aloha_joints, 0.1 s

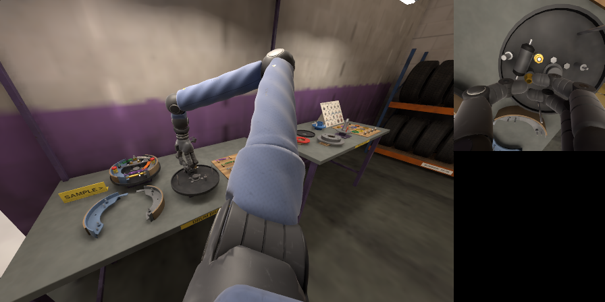R joints 12 119 -25 114 -68 21 -46, 466 -735 107, 0 0 -100, -90 43 0, 2, tips 0 -14 159, 15 13 160, -15 7 159. Torso joints 599. Base. Head -76 27. Camera 75 -98 577, 22 -86 -46, -97 -24 0
[0.215, 2.077, -0.434, 1.985, -1.189, 0.369, -0.803, 0.01, 0.000, -0.014, 0.159, 0.015, 0.013, 0.160, -0.015, 0.007, 0.159, 0.599, 0.000, 0.000, 0.000, -1.324, 0.468]

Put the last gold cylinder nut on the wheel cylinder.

[0.219, 2.077, -0.437, 1.990, -1.188, 0.367, -0.799, 0.00, 0.000, -0.013, 0.158, 0.015, 0.011, 0.158, -0.015, 0.007, 0.159, 0.599, 0.000, 0.000, 0.000, -1.324, 0.468]
